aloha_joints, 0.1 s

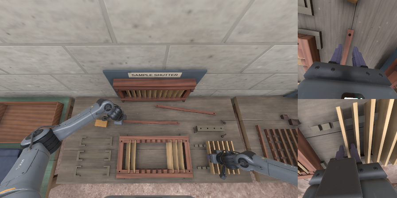R joints 25 76 -99 106 -18 -28 101, 146 -419 44, 0 0 -100, 0 -100 0, 23. L joints 37 34 -73 81 -64 -38 30, 393 196 56, 0 0 -100, 100 -1 0, 34. Torso joints 636. Base. Head 0 69. Camera 216 0 943, 36 0 -93, 0 -100 0
[0.643, 0.594, -1.268, 1.409, -1.110, -0.665, 0.522, 0.36, 0.441, 1.325, -1.732, 1.844, -0.321, -0.484, 1.761, 0.24, 0.636, 0.000, 0.000, 0.000, -0.002, 1.200]

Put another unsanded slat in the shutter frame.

[0.643, 0.595, -1.268, 1.410, -1.110, -0.665, 0.522, 0.36, 0.441, 1.325, -1.732, 1.844, -0.321, -0.484, 1.761, 0.00, 0.636, 0.000, 0.000, 0.000, -0.001, 1.200]
